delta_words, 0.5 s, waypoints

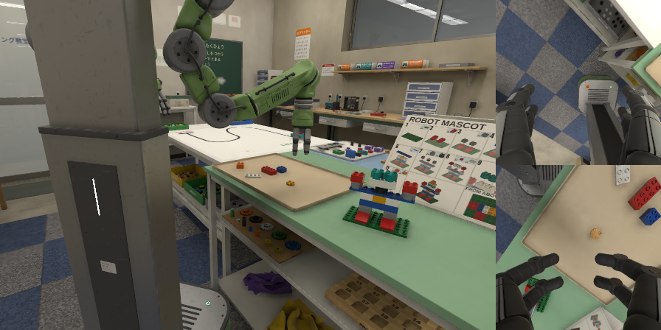R 184 226 869, 1 100 -1, 18 1 98, 48, tips 18 -34 135, 18 30 131, -18 30 131, -18 -30 131. L -426 128 1183, 0 100 0, 96 0 -27, 126, tips 18 74 147, 18 -74 147, -18 -74 147, -18 74 147. Base. Camera 369, 0 30 95, 100 -1 0

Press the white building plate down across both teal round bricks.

R left 100 down 60 away 100 ccw 7 tipleft 1 close 5t500504496i500499500m500499500r500501500 L right 1 tipaway 0 B500500500
